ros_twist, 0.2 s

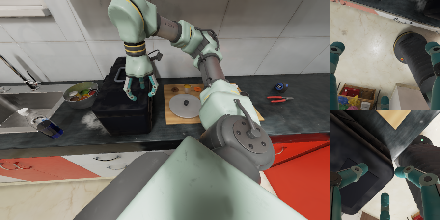R 373 -262 266, 0 0 -100, -82 57 0, 59, tips 0 -42 147, 24 14 147, -37 22 147. L 520 190 437, 0 0 -100, 0 -100 0, 142, tips 0 82 147, 71 -41 147, -71 -41 147. Base. Head -48 48. Camera 76 -62 547, 45 -50 -75, -74 -67 0

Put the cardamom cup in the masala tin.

right_twist: {linear: {x: 0.001, y: 0.003, z: 0.000}, angular: {x: 0.00, y: 0.00, z: 0.00}}
right_gripper: {position: 0.059}
right_thumb: {thumb_x: 0.000, thumb_y: 0.000, thumb_z: 0.000}
right_index: {index_x: 0.000, index_y: 0.000, index_z: 0.000}
right_middle: {middle_x: 0.000, middle_y: 0.000, middle_z: 0.000}
left_twist: {linear: {x: 0.001, y: 0.003, z: -0.001}, angular: {x: 0.00, y: 0.00, z: 0.00}}
left_gripper: {position: 0.142}
left_thumb: {thumb_x: 0.000, thumb_y: 0.000, thumb_z: 0.000}
left_index: {index_x: 0.000, index_y: 0.000, index_z: 0.000}
left_middle: {middle_x: 0.000, middle_y: 0.000, middle_z: 0.000}
cmd_vel: {linear: {x: -0.162, y: -0.125}, angular: {z: -0.01}}
head: {pan: 0.00, tilt: 0.00}
